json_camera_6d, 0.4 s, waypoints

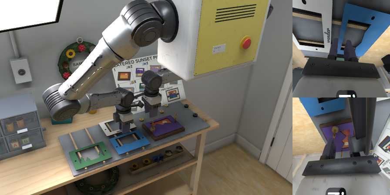R 22 71 1237, -1 86 51, -48 -45 75, 36. L -104 146 1223, -1 86 51, 48 45 -75, 21. Base. Camera 814, 1 -86 -51
{"right": {"position": [0.022, 0.071, 1.237], "rotation": [-0.877, 0.238, -0.417, -0.480, -0.453, 0.751], "gripper": 0.036}, "left": {"position": [-0.104, 0.146, 1.223], "rotation": [0.875, -0.238, 0.422, 0.484, 0.448, -0.752], "gripper": 0.021}, "base": [0.000, 0.000, 0.000]}

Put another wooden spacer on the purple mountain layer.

{"right": {"position": [-0.016, 0.061, 1.320], "rotation": [-0.877, 0.235, -0.419, -0.480, -0.448, 0.754], "gripper": 0.036}, "left": {"position": [-0.104, 0.146, 1.223], "rotation": [0.875, -0.238, 0.422, 0.484, 0.448, -0.752], "gripper": 0.021}, "base": [0.000, 0.000, 0.000]}
